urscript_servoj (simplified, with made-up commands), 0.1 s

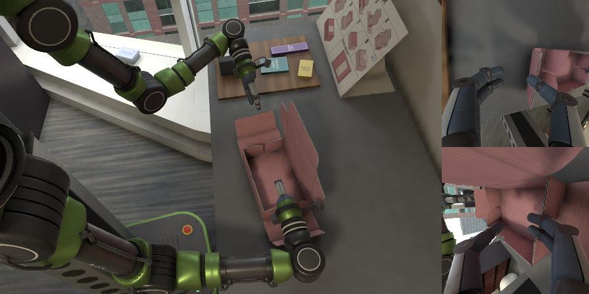R joints 10 7 82 90 -100 77, 519 -79 889, 14 76 -63, 17 -65 -74, 39, tips 0 -28 146, 12 28 147, -12 28 147. L joints 26 16 82 69 -113 83, 537 269 880, 11 -46 -88, -1 -89 47, 39, tips 0 28 145, 12 -28 147, -12 -28 147. Torso joints 642. Base. Camera 358 -465 1789, 2 55 -84, 97 -22 -11
right: servoj([0.1777, 0.1240, 1.4398, 1.5650, -1.7486, 1.3408])
right: rq_move(176)
right: set_thumb([0.000, -0.028, 0.146])
right: set_index([0.012, 0.028, 0.147])
right: set_middle([-0.012, 0.028, 0.147])
left: servoj([0.4586, 0.2728, 1.4389, 1.2112, -1.9655, 1.4521])
left: rq_move(176)
left: set_thumb([0.000, 0.028, 0.145])
left: set_index([0.012, -0.028, 0.147])
left: set_middle([-0.012, -0.028, 0.147])
set_torso([0.642])
set_base([0.000, 0.000, 0.0000])

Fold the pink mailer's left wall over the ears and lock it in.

right: servoj([0.1784, 0.1249, 1.4094, 1.5724, -1.7515, 1.3236])
right: rq_move(147)
right: set_thumb([0.000, -0.029, 0.146])
right: set_index([0.012, 0.036, 0.148])
right: set_middle([-0.012, 0.048, 0.148])
left: servoj([0.4647, 0.2992, 1.3245, 1.2119, -1.9609, 1.3994])
left: set_index([0.012, -0.027, 0.146])
set_base([0.000, 0.000, -0.0001])
